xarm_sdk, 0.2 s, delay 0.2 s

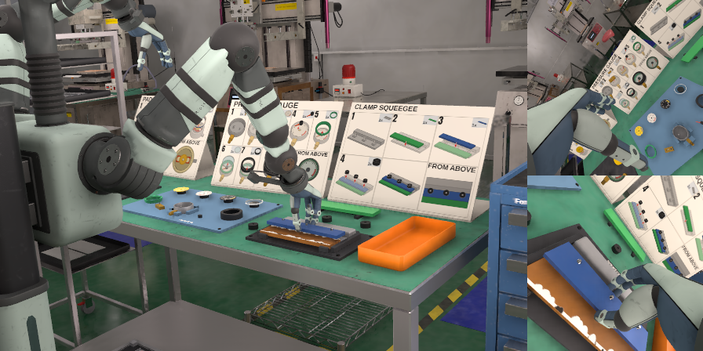R 478 -312 843, -3 0 -100, 100 1 -3, 31, tips 12 15 105, 20 59 105, 5 59 105, -8 34 51. L 442 123 1218, 0 0 -100, -100 0 0, 81, tips 13 10 103, 18 -89 104, 3 -89 105, -11 -90 102. Base. Camera -610 -1126 1298, 74 63 -24, 64 -77 -6
right.set_servo_cartesian([478.0, -311.8, 842.9, -178.1, -0.1, 90.4])
right.set_gripper_position(323)
right.move_thumb(12.4, 15.5, 104.6)
right.move_index(19.8, 58.7, 105.5)
right.move_middle(4.8, 58.8, 105.3)
right.move_ring(-8.0, 33.7, 50.8)
left.set_servo_cartesian([442.0, 122.8, 1218.4, 179.9, 0.1, -90.0])
left.set_gripper_position(850)
left.move_thumb(12.6, 10.3, 103.3)
left.move_index(17.7, -89.0, 104.3)
left.move_middle(3.4, -89.5, 105.3)
left.move_ring(-10.6, -90.1, 102.1)
base.move(0.0, 0.0, 0.0)

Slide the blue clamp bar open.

right.set_servo_cartesian([478.5, -311.8, 846.0, -178.3, 0.1, 90.4])
right.set_gripper_position(180)
right.move_thumb(12.6, 23.3, 103.6)
right.move_index(19.1, 53.3, 104.1)
right.move_middle(5.0, 54.4, 104.1)
right.move_ring(-8.0, 34.2, 48.2)
left.set_servo_cartesian([442.1, 122.7, 1218.2, 180.0, 0.0, -90.0])
